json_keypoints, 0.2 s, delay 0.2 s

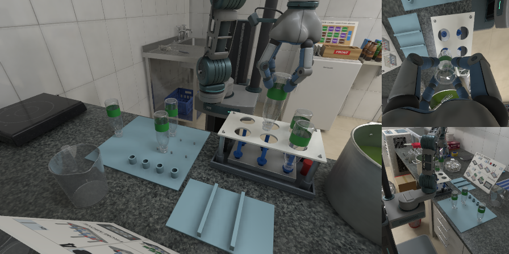R 453 252 320, -1 -1 -100, -61 80 0, 43, tips 0 -31 157, 32 0 157, 0 31 157, -31 0 157. Base. Camera 978 218 484, -78 -32 -55, -38 92 1
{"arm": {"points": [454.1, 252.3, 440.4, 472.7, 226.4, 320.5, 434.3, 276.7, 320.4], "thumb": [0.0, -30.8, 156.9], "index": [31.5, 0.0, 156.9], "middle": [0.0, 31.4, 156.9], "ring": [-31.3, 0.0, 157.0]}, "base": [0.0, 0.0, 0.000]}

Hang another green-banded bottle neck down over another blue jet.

{"arm": {"points": [453.7, 263.8, 423.2, 468.9, 244.5, 303.3, 439.0, 282.6, 303.1], "thumb": [0.0, -26.5, 154.9], "index": [23.9, 0.0, 154.0], "middle": [0.0, 23.8, 154.0], "ring": [-22.9, 0.0, 153.9]}}
